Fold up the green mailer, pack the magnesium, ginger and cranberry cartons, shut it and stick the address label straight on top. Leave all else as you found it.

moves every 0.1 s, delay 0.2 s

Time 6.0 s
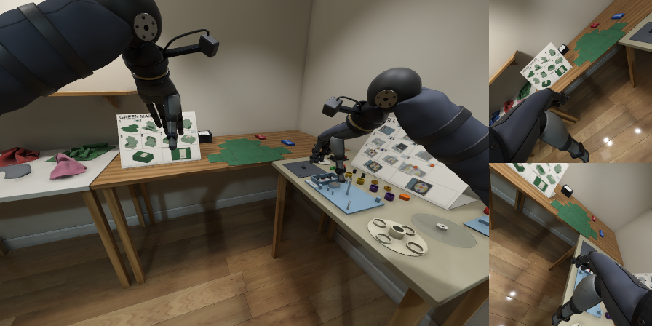C524 R554553357500600500477500597096t515488623i521606624m504606625r487607622l472604602e614551297 L459529350500600500523500403096t515512623i521394624m504394625r487393622l472396602e410518278 E487524

hold
R500498500 L500498500
R500493500e500493500 L500493500e500493500
R500486500e500485500 L500486499e499485500
R500479499e500480500 L500479499e500480500
R500475499e499478501 L500475499e502478500
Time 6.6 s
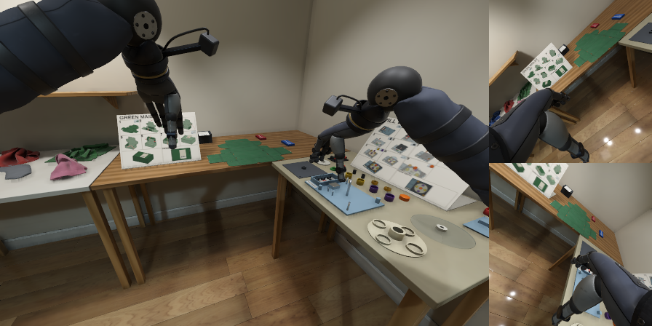C524 R554553357500600500477500597096t515488623i521606624m504606625r487607622l472604602e614550297 L459529350500600500523500403096t515512623i521394624m504394625r487393622l472396602e410517278 E487524

R500474500e498477502 L500474500e503477500
R500477500e499478501 L500477500e501478500
R500480500e500479500 L500480500e500479500
R500481500e500480500 L500481500e499480500
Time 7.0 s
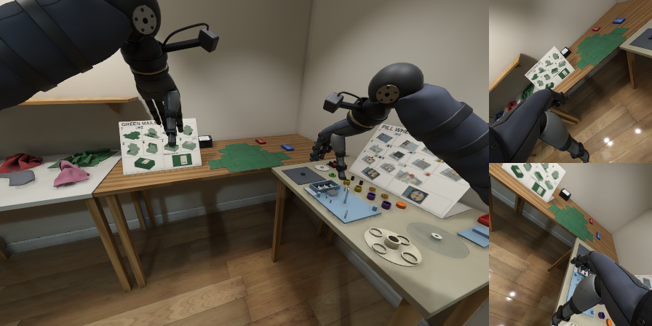C524 R554551357500600500477500597096t515488623i521606624m504606625r487607622l472604602e614551298 L459527350500600500523500403096t515512623i521394624m504394625r487393622l472396602e411518278 E487524

R500479500e500479500 L500479500e500479500
R500479500e500479500 L500479500e500479500
R500479499e500479500 L500480499e500480500
R500481499e500480500 L500481500e499481500
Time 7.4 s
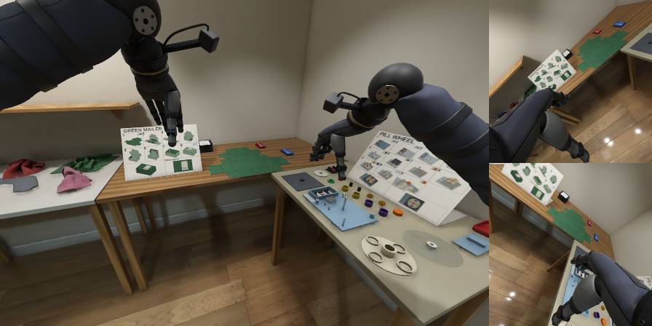C524 R554551358500600500477500597096t515488623i521606624m504606625r487607622l472604602e614551298 L459528350500600500523500403096t515512623i521394624m504394625r487393622l472396602e411518278 E487524

R500480500e500480500 L499480500e499480500
R500481500e501480499 L500481500e499480500
R499485500e502481498 L500485500e497482500
R500492500e502488498 L500492500e497489500
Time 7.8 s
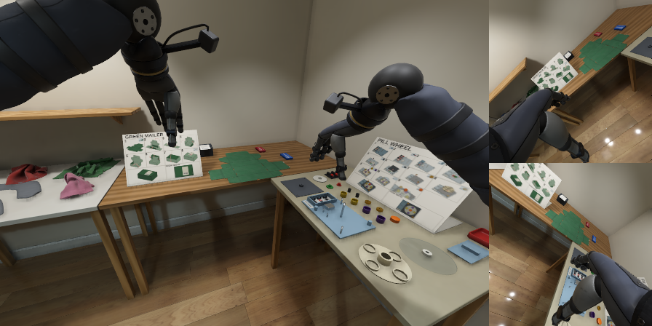C524 R554551357500600500477500597096t515488623i521606624m504606625r487607622l472604602e614550298 L459528350500600500523500403096t515512623i521394624m504394625r487393622l472396602e411517278 E487524

R500498500
L500500500
hold
hold
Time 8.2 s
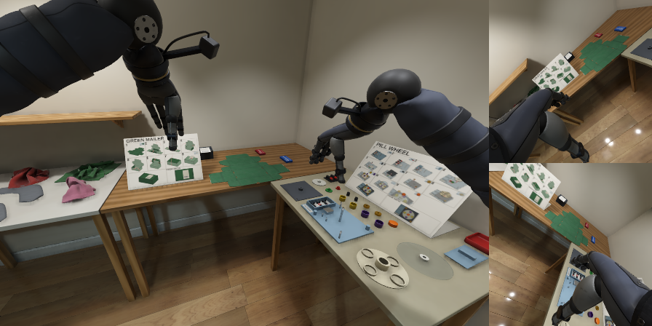C524 R554553358500600500477500597096t515488623i521606624m504606625r487607622l472604602e615551297 L459530350500600500523500403096t515512623i521394624m504394625r487393622l472396602e410518278 E487524

hold
B502500497
B508500489
B517500478
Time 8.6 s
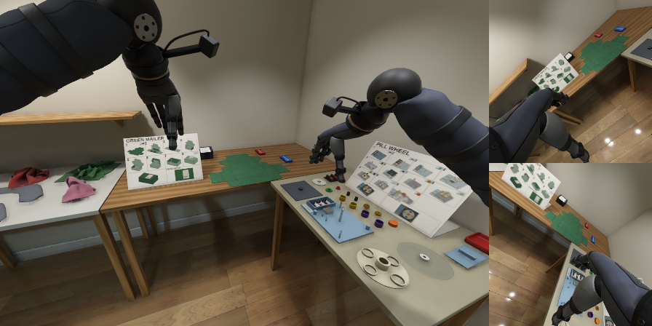C524 R554553357500600500477500597096t515488623i521606624m504606625r487607622l472604602e614551297 L459529350500600500523500403096t515512623i521394624m504394625r487393622l472396602e410518278 E487524

R501501502 L501501503 B526499466
B534499454
R502501502 L502501503 B541498446
B546497438
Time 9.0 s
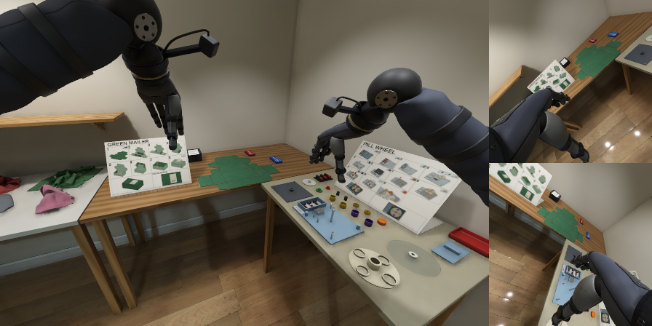C524 R554553357500600500477500597096t515488623i521606624m504606625r487607622l472604602e614551298 L459529350500600500523500403096t515512623i521394624m504394625r487393622l472396602e409518275 E487524

B551497432
L502500501 B555496429
R501501501 B558496425
B558496423
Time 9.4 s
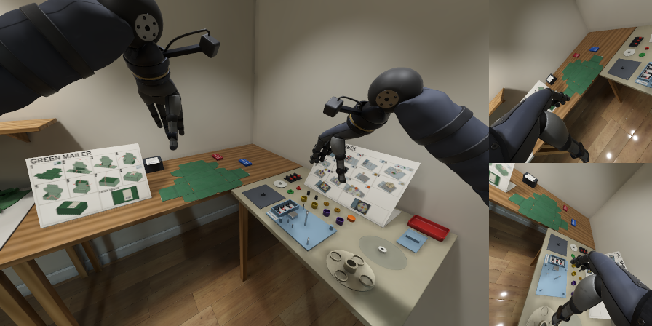C524 R554553357500600500477500597096t515488623i521606624m504606625r487607622l472604602e613551297 L459529350500600500523500403096t515512623i521394624m504394625r487393622l472396602e409518273 E487524

R502500500 B557496425
B555496427
B552496432
B548497438
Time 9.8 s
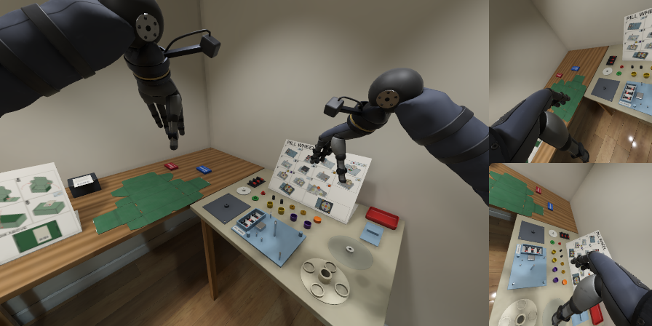C524 R555553357500600500477500597096t515488623i521606624m504606625r487607622l472604602e613551297 L459530350500600500523500403096t515512623i521394624m504394625r487393622l472396602e409517272 E487524

B542497446
R499499499 L499499498 B535498455
R499499498 B527498466
B518499477
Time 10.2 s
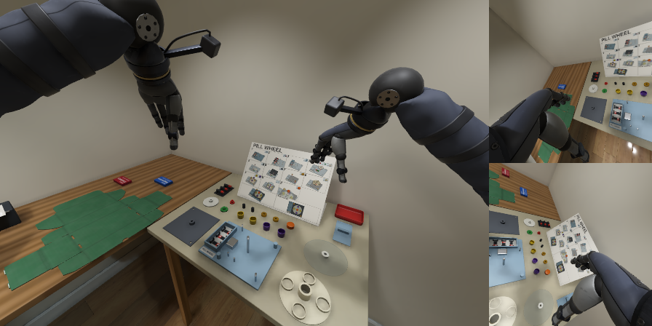C524 R555553357500600500477500597096t515488623i521606624m504606625r487607622l472604602e614551296 L459530350500600500523500403096t515512623i521394624m504394625r487393622l472396602e410517274 E487524

B509499488
R498498498 L498498497 B504499499
B507499508
B514499520
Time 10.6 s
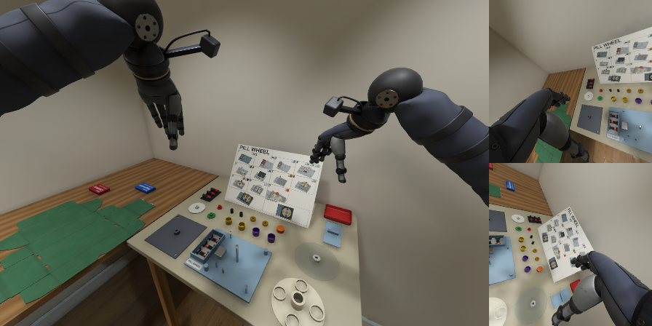C524 R554553357500600500477500597096t515488623i521606624m504606625r487607622l472604602e615551296 L459530350500600500523500403096t515512623i521394624m504394625r487393622l472396602e410517278 E487524

B523500533
R497502504 L497503504 B530500546
R496501503 B536501556
R497500501 B541502566
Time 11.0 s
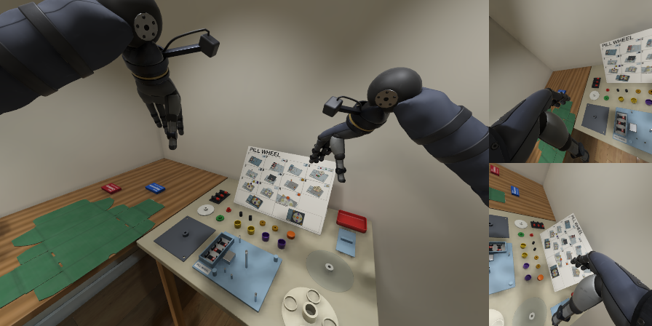C524 R554553358500600500477500597096t515488623i521606624m504606625r487607622l472604602e615551294 L459529350500600500523500403096t515512623i521394624m504394625r487393622l472396602e411517278 E487524

L498499499 B546503573
L498500500 B550504577
R498500501 L498501501 B553504581
B555505582
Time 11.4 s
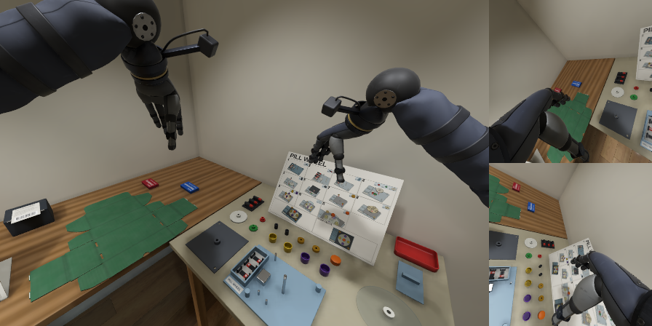C524 R553553358500600500477500597096t515488623i521606624m504606625r487607622l472604602e614550298 L458529350500600500523500403096t515512623i521394624m504394625r487393622l472396602e409518278 E487524

B555505582
B554505580
B552505575
B549504570
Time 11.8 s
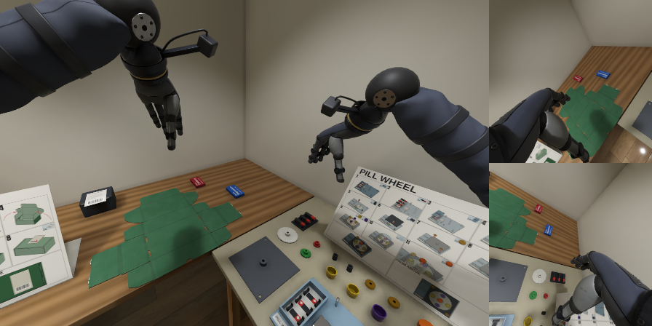C524 R553553358500600500477500597096t515488623i521606624m504606625r487607622l472604602e617550291 L458530349500600500523500403096t515512623i521394624m504394625r487393622l472396602e412518277 E487524

B544504563
B539503555
R501499498 B534503546
B527502536
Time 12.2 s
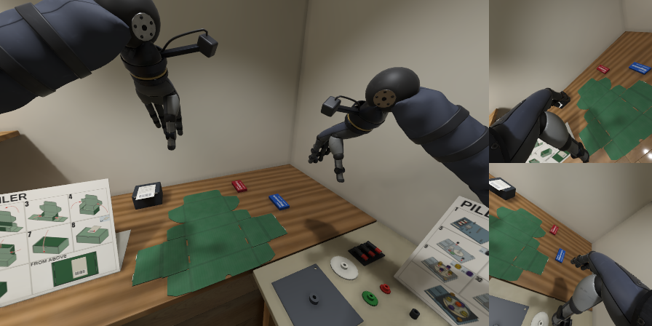C524 R553553357500600500477500597096t515488623i521606624m504606625r487607622l472604602e616550292 L458530349500600500523500403096t515512623i521394624m504394625r487393622l472396602e411518277 E487524

L502499499 B519502526
R502499497 B512502514
R503499496 L503498497
hold
